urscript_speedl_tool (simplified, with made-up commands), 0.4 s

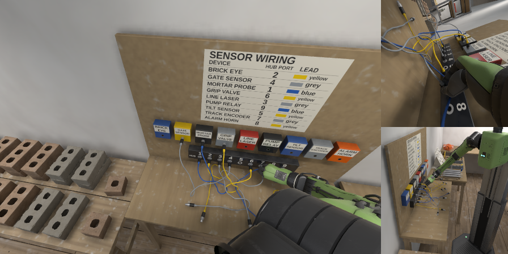R 338 745 429, -10 75 65, -92 -32 23, 2, tips 10 34 124, 16 56 126, 7 45 62, -10 44 55. Base. Head -34 46. Camera 1674, 0 72 70, 100 0 0

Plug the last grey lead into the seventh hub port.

speedl(in_tool([0.000, 0.000, 0.000, 0.00, 0.00, 0.00]), a=5)
rq_move(255)
set_thumb([0.000, 0.000, 0.000])
set_index([0.000, 0.000, 0.000])
set_middle([0.000, 0.000, 0.000])
set_ring([0.000, 0.000, 0.000])
set_base([0.000, 0.000, 0.000])
set_head([0.00, 0.00])
